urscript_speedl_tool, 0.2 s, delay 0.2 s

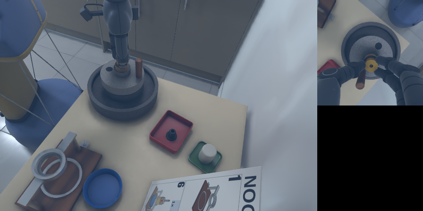R -79 405 474, 0 100 0, -22 0 98, 20, tips 0 -21 176, 15 21 177, -15 20 177. Camera 577, 6 80 60, 100 -8 0

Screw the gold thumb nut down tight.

speedl(in_tool([0.002, 0.000, 0.024, 0.00, 0.00, 0.03]), a=5)
rq_move(248)
set_thumb([0.000, 0.031, -0.017])
set_index([0.000, -0.028, -0.010])
set_middle([0.000, -0.019, -0.007])
